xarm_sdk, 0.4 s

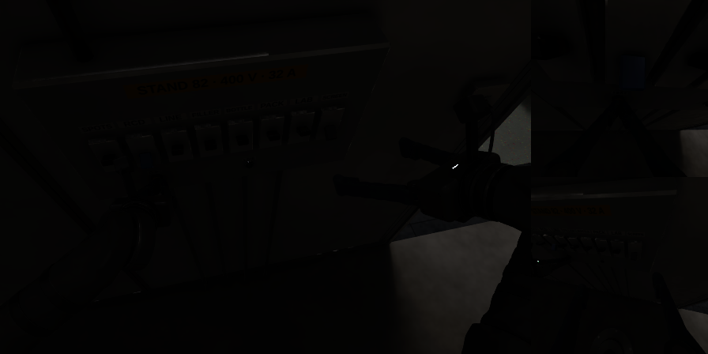R 385 -259 1342, 75 9 -66, 12 -99 0, 124. L 627 61 1135, 71 -27 -65, -36 -93 0, 0. Camera 198 47 1769, 47 -27 -84, -44 -90 4
right.set_servo_cartesian([385.5, -258.8, 1342.2, 179.7, -48.8, 7.0])
right.set_gripper_position(850)
left.set_servo_cartesian([626.6, 60.9, 1135.3, 179.7, -49.4, -20.7])
left.set_gripper_position(0)

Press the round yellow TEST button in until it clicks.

right.set_servo_cartesian([387.0, -259.3, 1341.5, 179.7, -48.8, 6.9])
left.set_servo_cartesian([596.5, 67.8, 1148.3, 179.7, -49.5, -20.8])
left.set_gripper_position(274)
